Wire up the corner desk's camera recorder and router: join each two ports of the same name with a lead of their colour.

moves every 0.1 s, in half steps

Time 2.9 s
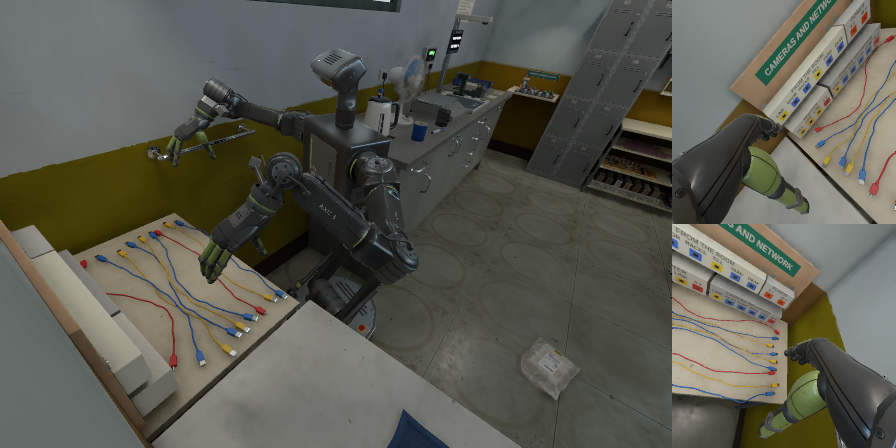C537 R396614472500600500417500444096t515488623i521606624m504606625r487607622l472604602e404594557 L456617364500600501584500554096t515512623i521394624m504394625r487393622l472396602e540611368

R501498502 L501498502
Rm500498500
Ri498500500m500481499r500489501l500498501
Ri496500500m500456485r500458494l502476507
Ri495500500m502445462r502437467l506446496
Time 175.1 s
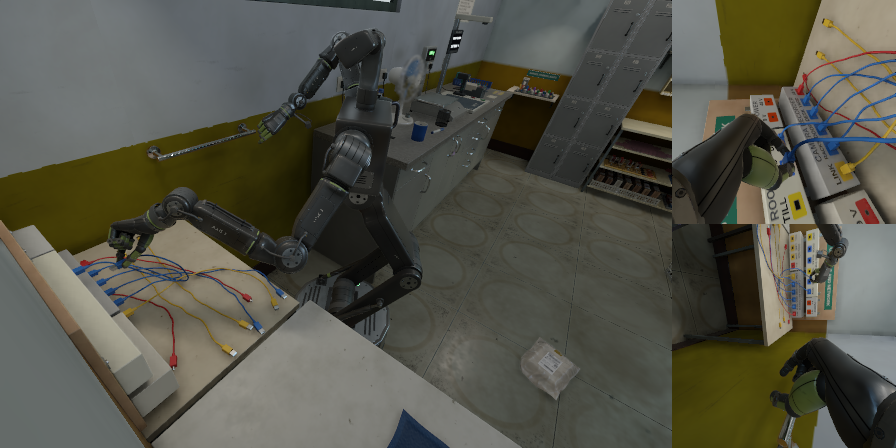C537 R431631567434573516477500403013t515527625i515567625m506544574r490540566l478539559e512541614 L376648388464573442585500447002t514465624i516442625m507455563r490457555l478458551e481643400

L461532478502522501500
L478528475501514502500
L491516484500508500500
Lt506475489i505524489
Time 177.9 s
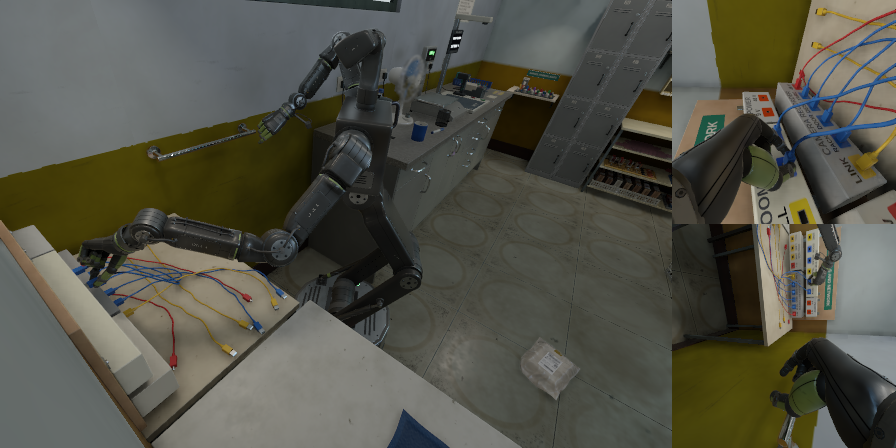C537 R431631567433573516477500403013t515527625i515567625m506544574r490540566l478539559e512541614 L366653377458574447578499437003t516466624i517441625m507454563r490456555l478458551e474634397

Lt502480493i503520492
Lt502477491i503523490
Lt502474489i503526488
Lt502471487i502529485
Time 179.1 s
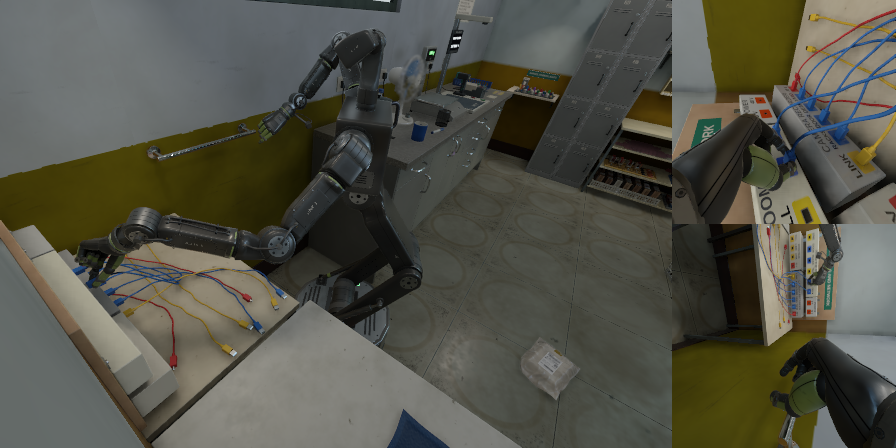C537 R431631568433573516477500403013t515527625i515567625m506544574r490540566l478539559e512541614 L365653376459575449573494432002t518465623i517441625m507454563r490456555l478458551e472632397

L494498479489516489500
L494498477488518487500
L492496473488518487500
L494498471t499468485i506533482
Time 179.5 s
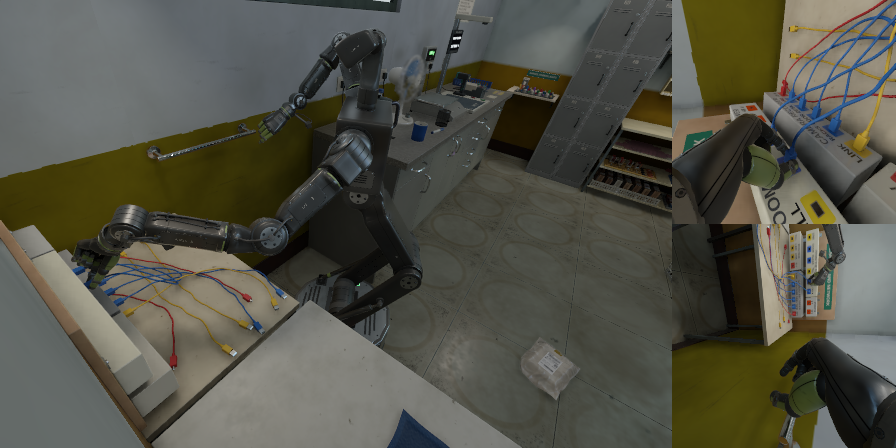C537 R431631568433573515477500403013t515527625i515567625m506544574r490540566l478539559e512541614 L364653375459576449562482424002t522464623i517441625m507454563r490456555l478458551e467626397

L494498471496502499500t499468484
L492502473
L494502477499496502500
L498500486505488509500
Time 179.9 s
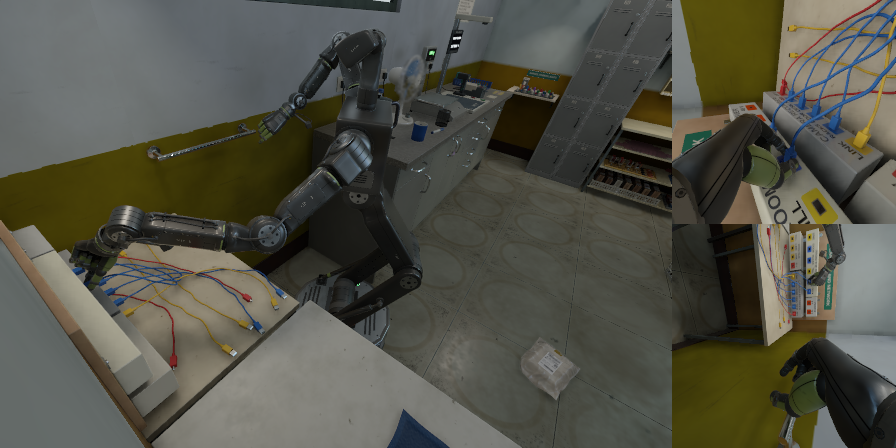C537 R431631568433573516477500403013t515527625i515567625m506544574r490540566l478539559e511541613 L364653374459575449563483424001t522463623i516441625m507454563r490456555l478458551e466624397

L501500489509478516500
L504498493512472520500
L505498495514472519500
hold
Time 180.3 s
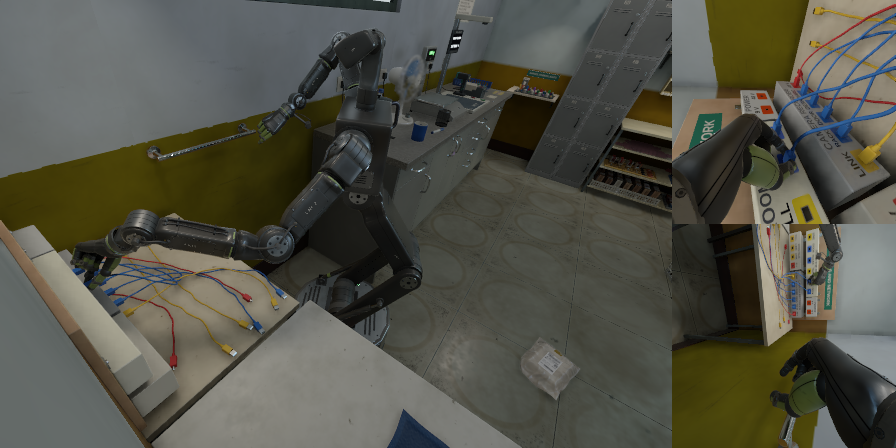C537 R431631567434573516477500403013t515527625i515567625m506544574r490540566l478539559e512541614 L364653374459575449577498436002t517464623i516441625m507454563r490456555l478458551e471631397

L502496493502494506500t504468484i507533482
hold
hold
L501496496500498500500t504475489i505526488
L501496498t501491497i501509497
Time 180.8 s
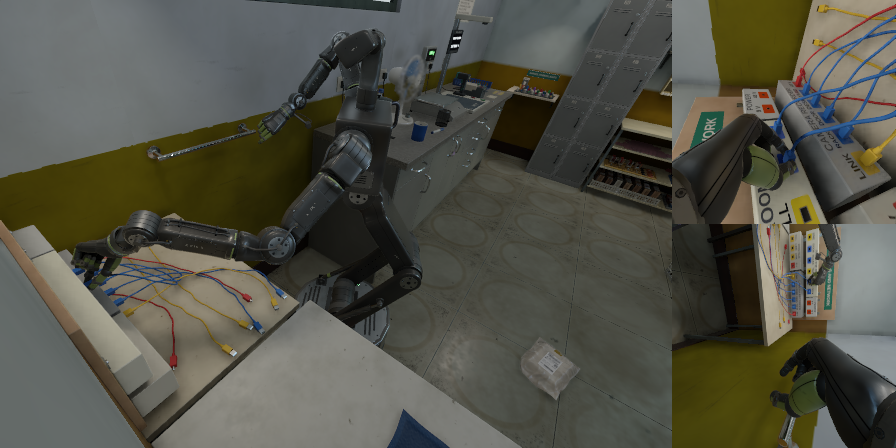C537 R431631567434573516477500403013t515527625i515567625m506544574r490540566l478539559e512541614 L364653374459575448577499436002t517464623i516441625m507454563r490456555l478458551e472632397

Lt500501500i500499500
L502496499t500503500i500497500
L512486513t500504500i500495500
L528476527t499507500i499494500m500502504r500502504l500502503
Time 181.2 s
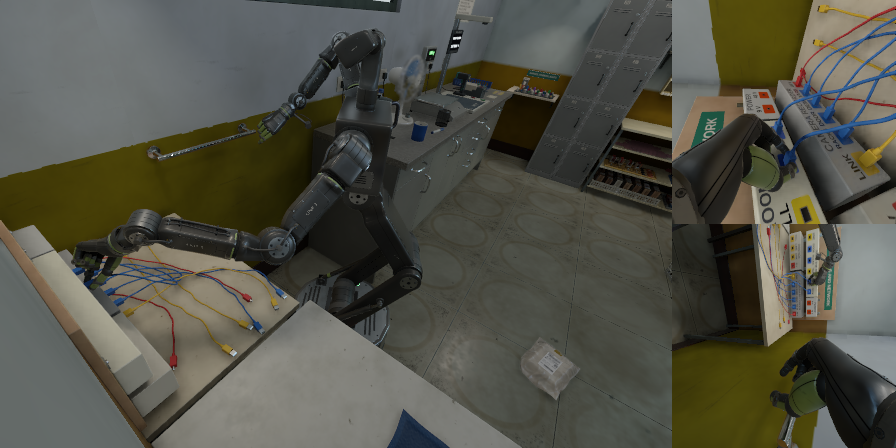C537 R431631567434573516477500403013t515527625i515567625m506544574r490540566l478539559e512541614 L365652375459575448578499437007t517468624i516437625m507454563r490456555l478458551e473632397

L550468532498504501500t498505500i499496500m500503505r500501503l500501503e538522487
L570468522497508503500i500499500m500501505r500502506l501502505
L584482489497514505500t499501501r500501503l500501503
L591496456497522505500m500500502r500503504
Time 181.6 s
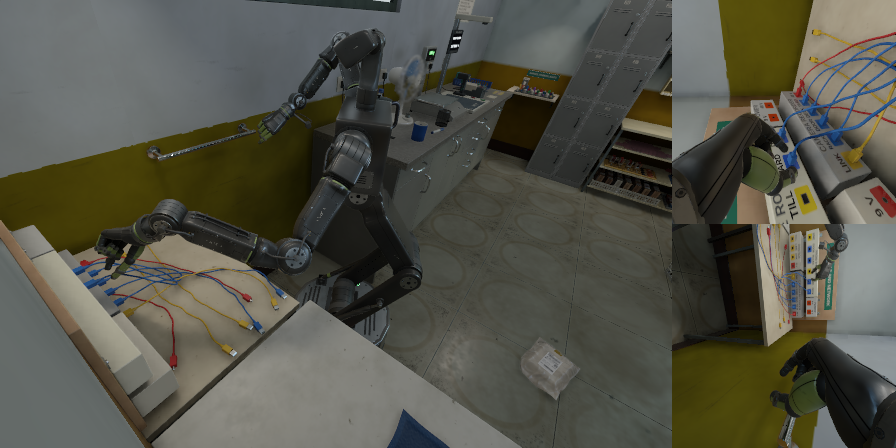C537 R431631567434573516477500403013t515527625i515567625m506544574r490540566l478539559e512541614 L379647378454573449574500432013t515473624i515433625m507456568r490459561l478460556e486637391

L591504439495524505500m499500502r500502503l500500502e592502458
L590504435495524505500m499500502r500501503e586504472
L589504433495524505500m500500502
L587506434494524508500m500500502r500499502l500500502
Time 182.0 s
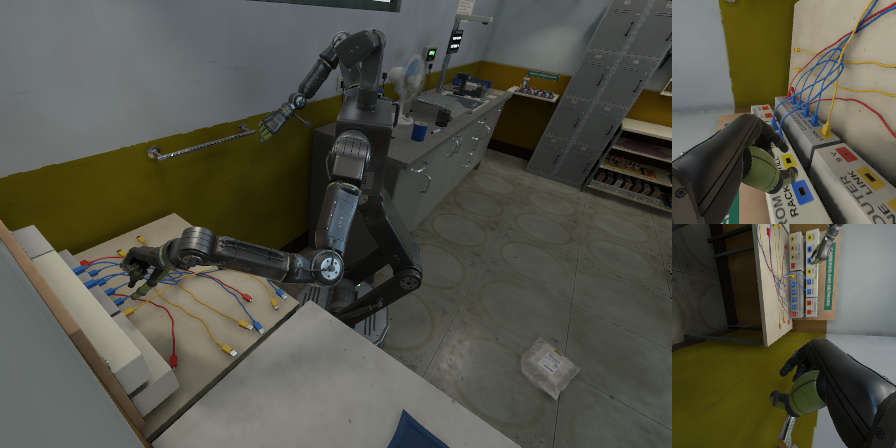C537 R431631567433573516477500403013t515527625i515567625m506544574r490540566l478539559e512541614 L398648365442569456560500420013t515473625i516434625m506457570r490461564l478460557e505638384

L583526439496522507500m500500502
L572548447495520505500m500500502
L546576464497514503500m500500502l501501501
L518596484499508502500m500500502
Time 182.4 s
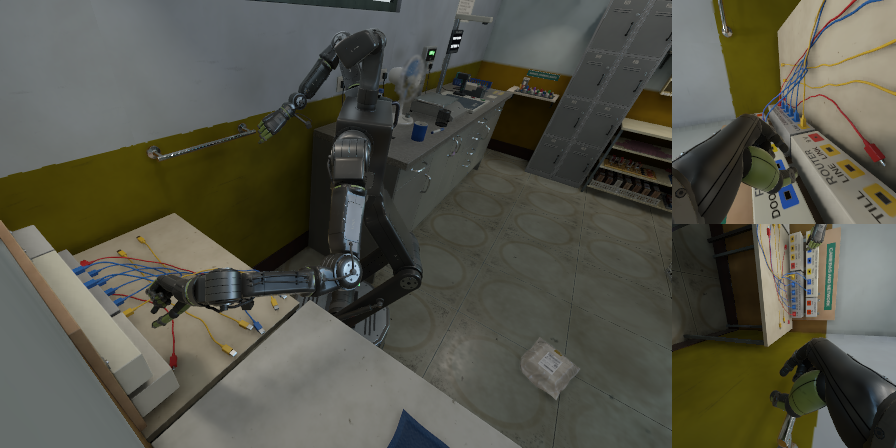C537 R431631567433573516477500403013t515527625i515567625m506544574r490540566l478539559e512541614 L413658354433565463548500412013t515473625i516434625m506457573r490460566l478461559e515641386

L503602497498506501500
L500596500498504501500
L500574500
L501550502
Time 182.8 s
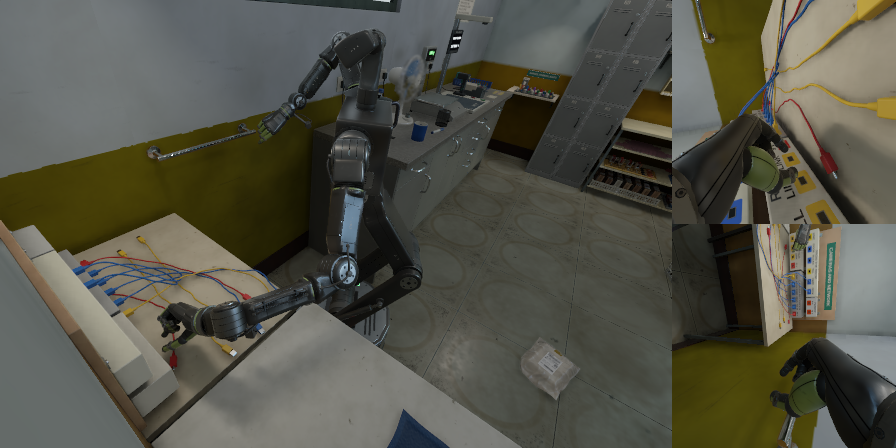C537 R431631567434573516477500403013t515527625i515567625m506544574r490540566l478539559e512541614 L413679353432564465545500411013t515473625i516434625m506457574r490460566l479461560e513647391

L502522501500500500500
hold
hold
hold
hold
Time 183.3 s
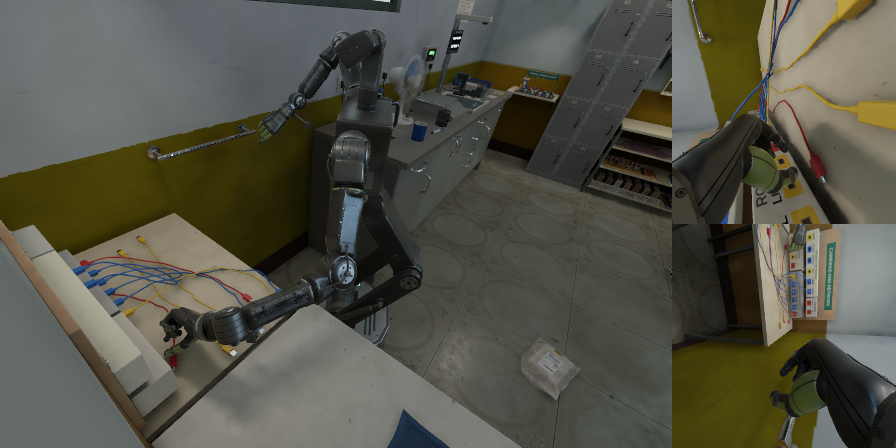C537 R431631567433573516477500403013t515527625i515567625m506544574r490540566l478539559e512541614 L413682354432564465545500411013t515473625i516434625m506457574r490460566l479461560e513648392

L500516500
L497532497
L491530490
L487520485
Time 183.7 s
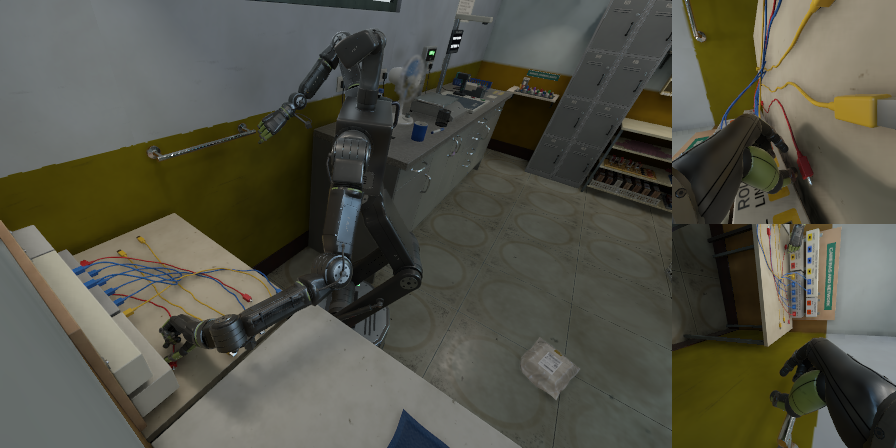C537 R431631567433573516477500403013t515527625i515567625m506544574r490540566l478539559e512541614 L412688352432564465545500411013t515473625i516434625m506457574r490460566l479461560e510648393

L492516492
L499512504
L511506516
L520502526
